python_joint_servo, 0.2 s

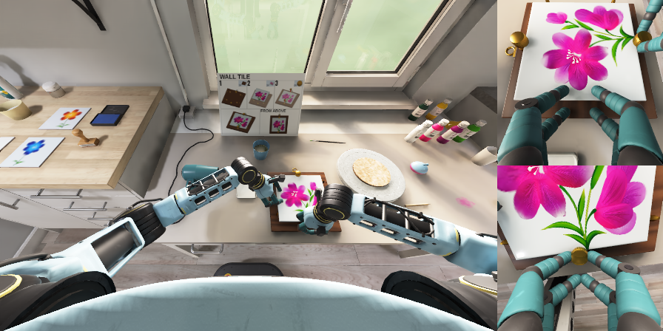R joints 18 64 -57 134 47 -83 162, 282 -213 51, 0 1 -100, -16 -99 -1, 18, tips 18 -18 131, 19 16 131, -19 8 128, -19 -5 128. L joints 34 12 -63 86 54 -64 54, 404 -109 40, 0 -56 -83, -100 1 0, 30, tips 19 23 131, 19 -23 131, -19 -23 131, -19 23 131. Torso joints 724. Base. Head 0 55. Camera 123 -1 654, 57 0 -82, 0 -100 0
right.servo_j([0.321, 1.125, -1.002, 2.338, 0.827, -1.453, 2.832])
right.gripper.move(0.018)
right.move_thumb(0.018, -0.018, 0.131)
right.move_index(0.019, 0.016, 0.131)
right.move_middle(-0.019, 0.008, 0.128)
right.move_ring(-0.019, -0.005, 0.128)
left.servo_j([0.593, 0.205, -1.102, 1.498, 0.944, -1.113, 0.951])
left.gripper.move(0.030)
left.move_thumb(0.019, 0.023, 0.131)
left.move_index(0.019, -0.023, 0.131)
left.move_middle(-0.019, -0.023, 0.131)
left.move_ring(-0.019, 0.023, 0.131)
torso.move(0.724)
base.move(0.000, 0.000, 0.000)
head.move(-0.001, 0.960)

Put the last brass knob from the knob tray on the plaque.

right.servo_j([0.336, 1.138, -1.012, 2.338, 0.841, -1.444, 2.716])
right.gripper.move(0.004)
right.move_thumb(0.018, -0.019, 0.131)
right.move_index(0.019, 0.015, 0.131)
right.move_middle(-0.019, 0.009, 0.128)
right.move_ring(-0.019, -0.004, 0.128)
left.servo_j([0.587, 0.204, -1.105, 1.484, 0.943, -1.102, 0.941])
left.move_middle(-0.019, -0.024, 0.131)
left.move_ring(-0.019, 0.026, 0.132)
head.move(0.001, 0.959)
